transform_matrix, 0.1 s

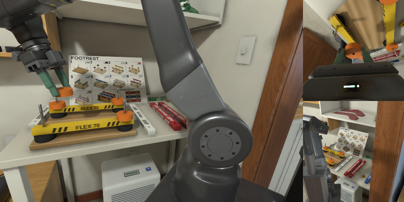R 508 114 166, -34 -20 -92, 48 -88 1, 49. Base. Camera 12 324 286, 54 -79 -30, -82 -58 4
matrix: 0.807 0.481 -0.341 0.508 0.439 -0.876 -0.197 0.114 -0.394 0.010 -0.919 0.166; gripper: 0.049
base: 0.000 0.000 0.000

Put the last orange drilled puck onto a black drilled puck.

matrix: 0.828 0.435 -0.355 0.513 0.401 -0.900 -0.169 0.164 -0.393 -0.002 -0.919 0.163; gripper: 0.040
